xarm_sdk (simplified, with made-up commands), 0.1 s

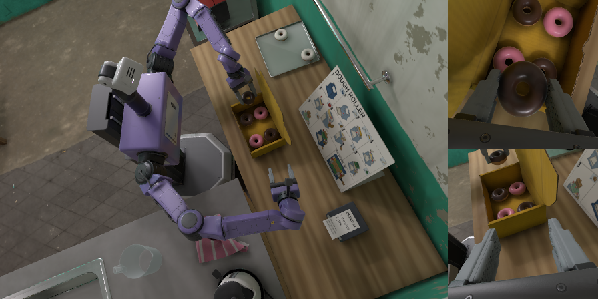R 574 -241 207, -15 87 -47, 99 17 0, 60. L 447 108 138, 26 -42 -87, -86 -52 -1, 56. Base. Camera 588 -538 1410, -18 30 -94, 98 2 -18
right.set_servo_cartesian([574.1, -241.0, 207.3, 179.9, -61.8, 99.9])
right.set_gripper_position(547)
left.set_servo_cartesian([446.7, 108.3, 137.5, -179.5, -29.5, -59.2])
left.set_gripper_position(507)
base.move(0.0, 0.0, 0.0)

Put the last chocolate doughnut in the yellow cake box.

right.set_servo_cartesian([574.1, -240.9, 207.6, 179.9, -61.8, 99.8])
left.set_servo_cartesian([471.0, 39.3, 123.3, -179.8, -30.5, -62.1])
left.set_gripper_position(501)
base.move(-0.2, 0.0, 0.0)
